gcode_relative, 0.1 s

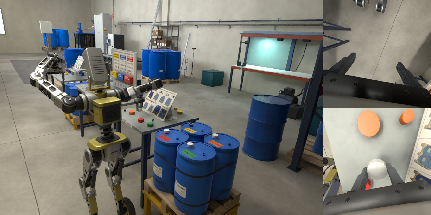R 259 -517 81, -1 0 -100, 17 -99 0, 49. L 473 169 384, 0 0 -100, 0 100 0, 110. Base. Camera -1402 712 804, 70 -64 -32, -66 -75 4

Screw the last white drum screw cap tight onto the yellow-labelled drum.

T1 G91 G1 X-0.7 Y-0.1 Z0.1 A0.0 B0.0 C0.0 S36.0
T2 G91 G1 X0.2 Y-0.3 Z0.0
M100 (base) -24.0 0.5 -1.7
